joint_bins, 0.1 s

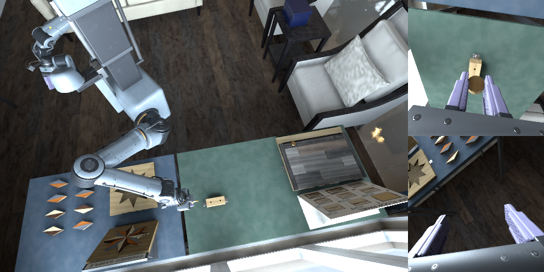R joints 49 134 -49 131 -40 45 -89, 294 -438 343, 35 45 -82, 56 -80 -20, 94. L joints 122 4 101 138 42 12 -91, 127 548 206, -21 15 -97, -58 -82 0, 26. Torso joints 431. Base. Camera 137 724 1331, -25 -33 -91, -75 66 -4

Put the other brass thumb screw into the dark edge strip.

127 128 129 127 128 129 127 255 128 127 129 129 128 128 129 0 128 124 135 136
